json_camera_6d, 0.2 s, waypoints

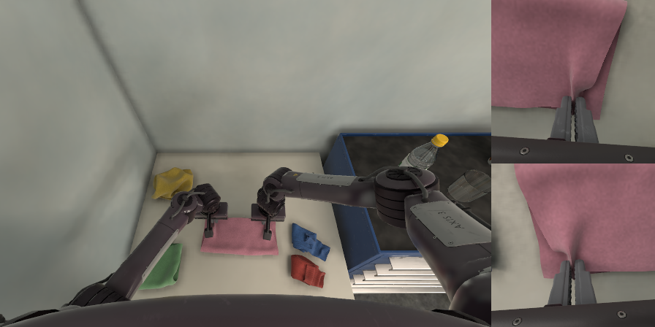R 74 214 850, 0 51 86, -100 -2 1, 4. L -116 208 854, 0 52 86, -100 -2 1, 4. Base. Head 0 54. Camera 1642, 0 -58 -82
{"right": {"position": [0.074, 0.214, 0.850], "rotation": [-0.025, 0.858, -0.513, -1.000, -0.023, 0.011], "gripper": 0.004}, "left": {"position": [-0.116, 0.208, 0.854], "rotation": [-0.017, 0.856, -0.517, -1.000, -0.016, 0.007], "gripper": 0.004}, "base": [0.000, 0.000, 0.000], "head": [0.000, 0.950]}

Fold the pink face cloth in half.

{"right": {"position": [0.075, 0.211, 0.857], "rotation": [-0.026, 0.856, -0.516, -1.000, -0.025, 0.009], "gripper": 0.004}, "left": {"position": [-0.115, 0.205, 0.861], "rotation": [-0.019, 0.853, -0.522, -1.000, -0.017, 0.009], "gripper": 0.000}, "base": [0.000, 0.000, 0.000], "head": [0.000, 0.949]}
